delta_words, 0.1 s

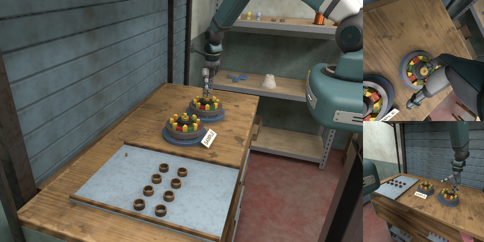R 118 451 1153, -6 80 -60, 7 60 80, 96, tips 15 -13 123, 21 106 124, 4 107 125. Base. Camera 571, 1 46 89, 100 -3 0

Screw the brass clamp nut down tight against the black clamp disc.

R left 14 away 4 tipnear 1 cw 28 close 7t500500500i499497501m500494501 B500500500
